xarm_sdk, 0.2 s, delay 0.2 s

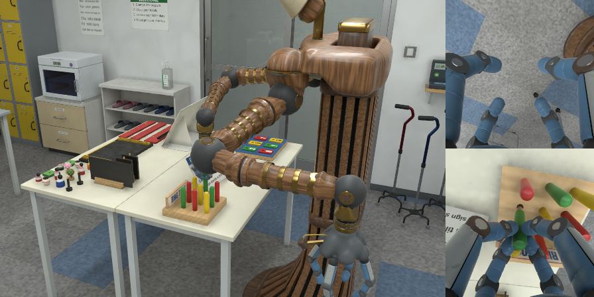R 477 102 917, 0 0 -100, 57 82 0, 15, tips 0 -17 178, 17 0 178, 0 18 178, -18 0 178. L -225 738 995, 0 0 -100, 97 -23 0, 80, tips 0 49 179, 49 0 179, 0 -50 179, -50 0 179. Base. Camera -312 1719 1755, 37 -85 -37, -92 -40 1
right.set_servo_cartesian([477.2, 101.9, 916.6, 180.0, 0.2, 145.5])
right.set_gripper_position(66)
right.move_thumb(0.0, -17.1, 177.9)
right.move_index(16.6, 0.2, 178.1)
right.move_middle(-0.1, 17.8, 178.2)
right.move_ring(-18.5, -0.1, 178.1)
left.set_servo_cartesian([-225.0, 737.8, 995.5, -179.7, -0.1, 77.0])
left.set_gripper_position(346)
left.move_thumb(0.0, 49.5, 179.0)
left.move_index(49.1, 0.0, 178.8)
left.move_middle(0.0, -49.7, 178.9)
left.move_ring(-49.7, 0.0, 178.9)
base.move(0.0, 0.0, 0.0)

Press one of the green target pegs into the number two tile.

right.set_servo_cartesian([477.6, 34.2, 984.3, 180.2, 0.1, 145.5])
right.set_gripper_position(3)
right.move_thumb(0.0, 3.3, 165.5)
right.move_index(-12.2, 0.1, 158.2)
right.move_middle(0.0, -12.4, 157.9)
right.move_ring(11.4, -0.3, 158.1)
left.set_servo_cartesian([-225.2, 737.8, 995.3, -179.8, -0.1, 77.0])
left.move_thumb(0.0, 49.3, 179.6)
left.move_index(49.5, 0.0, 178.9)
left.move_middle(0.0, -49.4, 178.9)
left.move_ring(-49.4, 0.0, 178.9)
base.move(0.0, 0.1, 0.0)
